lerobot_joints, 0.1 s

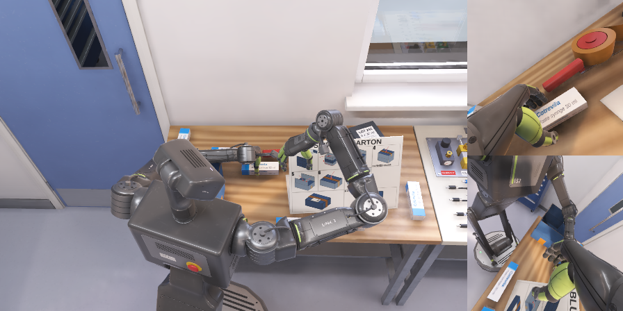R joints 90 56 -70 99 125 -97 -53, 393 -220 1135, -8 -9 -99, -27 96 -7, 64, tips 15 7 125, 21 86 125, 4 86 125, -12 86 122, -28 89 109. L joints 60 9 -79 80 25 -83 90, 544 -20 862, -2 -11 -99, -95 -30 5, 64, tips 15 -7 124, 21 -86 125, 4 -86 126, -13 -87 122, -28 -89 109. Torso joints 469. Base. Camera -472 -417 2331, 55 28 -79, 36 -93 -7
{"right_j1.pos": 90.0, "right_j2.pos": 55.7, "right_j3.pos": -69.5, "right_j4.pos": 98.7, "right_j5.pos": 124.6, "right_j6.pos": -96.7, "right_j7.pos": -52.7, "right_grip.pos": 67, "right_thumb_x.pos": 14.7, "right_thumb_y.pos": 7.0, "right_thumb_z.pos": 124.5, "right_index_x.pos": 21.4, "right_index_y.pos": 86.2, "right_index_z.pos": 125.5, "right_middle_x.pos": 4.0, "right_middle_y.pos": 86.2, "right_middle_z.pos": 125.3, "right_ring_x.pos": -12.2, "right_ring_y.pos": 86.3, "right_ring_z.pos": 121.5, "right_little_x.pos": -27.7, "right_little_y.pos": 89.0, "right_little_z.pos": 109.2, "left_j1.pos": 59.6, "left_j2.pos": 9.2, "left_j3.pos": -78.9, "left_j4.pos": 80.3, "left_j5.pos": 25.4, "left_j6.pos": -83.1, "left_j7.pos": 89.9, "left_grip.pos": 67, "left_thumb_x.pos": 14.7, "left_thumb_y.pos": -7.0, "left_thumb_z.pos": 124.4, "left_index_x.pos": 21.3, "left_index_y.pos": -86.3, "left_index_z.pos": 125.5, "left_middle_x.pos": 3.9, "left_middle_y.pos": -86.2, "left_middle_z.pos": 125.6, "left_ring_x.pos": -12.8, "left_ring_y.pos": -87.0, "left_ring_z.pos": 121.5, "left_little_x.pos": -27.9, "left_little_y.pos": -89.3, "left_little_z.pos": 109.2, "t1.pos": 469.3, "forward.pos": 0.0, "left.pos": 0.0, "turn_left.pos": 0.0}

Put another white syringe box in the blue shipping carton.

{"right_j1.pos": 90.0, "right_j2.pos": 55.7, "right_j3.pos": -69.5, "right_j4.pos": 98.7, "right_j5.pos": 124.6, "right_j6.pos": -96.7, "right_j7.pos": -52.7, "right_grip.pos": 67, "right_thumb_x.pos": 14.7, "right_thumb_y.pos": 7.0, "right_thumb_z.pos": 124.5, "right_index_x.pos": 21.4, "right_index_y.pos": 86.3, "right_index_z.pos": 125.5, "right_middle_x.pos": 4.0, "right_middle_y.pos": 85.9, "right_middle_z.pos": 125.2, "right_ring_x.pos": -12.1, "right_ring_y.pos": 86.5, "right_ring_z.pos": 121.5, "right_little_x.pos": -26.9, "right_little_y.pos": 88.4, "right_little_z.pos": 109.2, "left_j1.pos": 59.1, "left_j2.pos": 9.1, "left_j3.pos": -79.1, "left_j4.pos": 79.6, "left_j5.pos": 24.9, "left_j6.pos": -82.3, "left_j7.pos": 90.0, "left_grip.pos": 67, "left_thumb_x.pos": 14.7, "left_thumb_y.pos": -6.9, "left_thumb_z.pos": 124.4, "left_index_x.pos": 21.3, "left_index_y.pos": -86.5, "left_index_z.pos": 125.5, "left_middle_x.pos": 3.9, "left_middle_y.pos": -86.4, "left_middle_z.pos": 125.6, "left_ring_x.pos": -12.7, "left_ring_y.pos": -87.2, "left_ring_z.pos": 121.5, "left_little_x.pos": -27.9, "left_little_y.pos": -89.3, "left_little_z.pos": 109.4, "t1.pos": 469.3, "forward.pos": 0.1, "left.pos": 0.0, "turn_left.pos": 0.0}
